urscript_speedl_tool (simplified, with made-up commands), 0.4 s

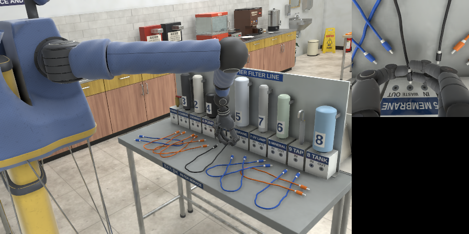R 215 738 1464, 11 99 11, -60 -2 80, 4, tips 0 -16 158, 15 5 160, -15 14 159. Camera 788, -3 36 93, 100 8 0

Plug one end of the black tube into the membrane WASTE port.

speedl(in_tool([-0.032, -0.007, 0.026, 0.01, 0.20, 0.04]), a=5)
rq_move(255)
set_thumb([0.000, 0.000, 0.000])
set_index([0.000, 0.000, 0.000])
set_middle([0.000, 0.000, 0.000])
